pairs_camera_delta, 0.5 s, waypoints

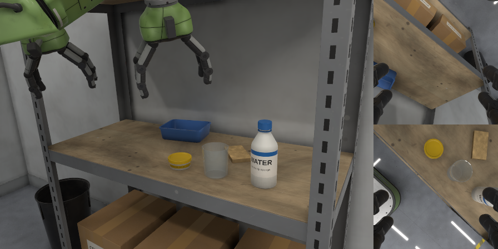R -25 -88 600, 11 82 56, 96 -23 15, 111, tips 18 -63 147, 18 63 147, -18 63 147, -18 -63 147. L -288 -95 712, 15 78 61, -98 20 -2, 111, tips 18 63 147, 18 -64 147, -18 -64 147, -18 64 147. Camera 338, -5 -96 -28

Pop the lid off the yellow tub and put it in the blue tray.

R: position x=-8 y=-2 z=+19 rotation rx=-1.5 ry=-10.5 rz=-15.9 grip=-24 thumb thumb_x=+0 thumb_y=+13 thumb_z=+0 index index_x=+0 index_y=-13 index_z=+0 middle middle_x=+0 middle_y=-13 middle_z=+0 ring ring_x=+0 ring_y=+13 ring_z=+0 | L: position x=+31 y=+11 z=+5 rotation rx=+23.0 ry=+21.0 rz=+11.0 grip=-24 thumb thumb_x=+0 thumb_y=-13 thumb_z=+0 index index_x=+0 index_y=+13 index_z=+0 middle middle_x=+0 middle_y=+13 middle_z=+0 ring ring_x=+0 ring_y=-13 ring_z=+0
